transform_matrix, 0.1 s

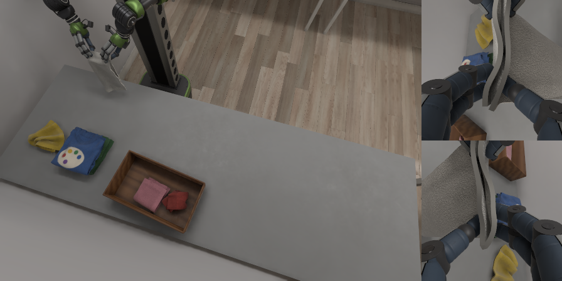R 358 -45 1062, 70 53 -48, 57 0 82, 4, tips 0 -13 148, 12 7 148, -12 8 148. L 360 48 1061, 70 -53 -49, -57 0 -82, 3, tips 0 13 147, 12 -6 148, -12 -9 148. Base. Camera 894 734 1835, -33 -9 -94, -28 96 1
right matrix: -0.433 0.573 0.696 0.358 0.848 -0.003 0.530 -0.045 0.305 0.820 -0.484 1.062; gripper: 0.004; thumb: 0.000 -0.013 0.148; index: 0.012 0.007 0.148; middle: -0.012 0.008 0.148
left matrix: -0.433 -0.574 0.695 0.360 -0.848 -0.001 -0.530 0.048 0.305 -0.819 -0.486 1.061; gripper: 0.003; thumb: 0.000 0.013 0.147; index: 0.012 -0.006 0.148; middle: -0.012 -0.009 0.148
base: 0.000 0.000 0.000

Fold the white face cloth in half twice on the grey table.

right matrix: -0.433 0.573 0.696 0.359 0.848 -0.003 0.530 -0.046 0.306 0.820 -0.484 1.071; gripper: 0.000; thumb: 0.000 -0.001 0.143; index: 0.012 -0.002 0.145; middle: -0.012 -0.001 0.145
left matrix: -0.433 -0.574 0.695 0.360 -0.848 -0.001 -0.530 0.048 0.305 -0.819 -0.486 1.071; gripper: 0.000; thumb: 0.000 0.002 0.143; index: 0.012 0.001 0.145; middle: -0.012 -0.001 0.145
